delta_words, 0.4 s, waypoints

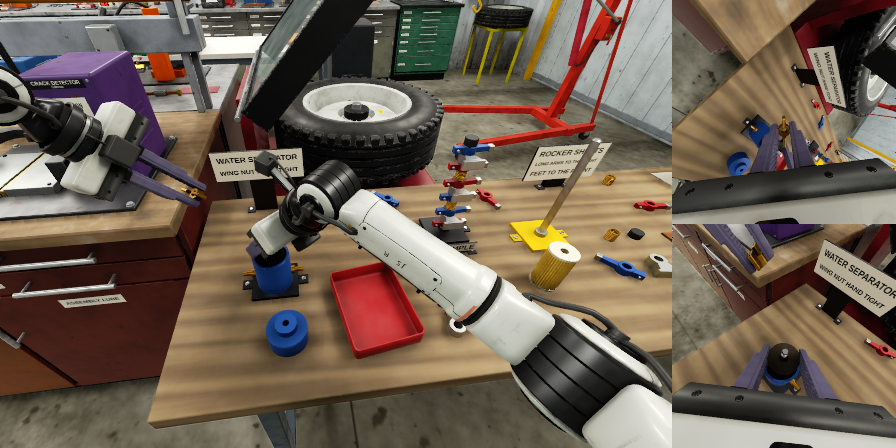R -133 409 411, -48 76 43, 67 0 74, 52. L -253 314 438, 45 80 41, 27 -56 79, 20. Base. Head 15 41. Camera 526, 0 66 75, 100 0 0

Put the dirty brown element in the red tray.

R right 9 up 144 near 3 tipaway 0 close 5 L right 0 close 20 B500500500 E499500
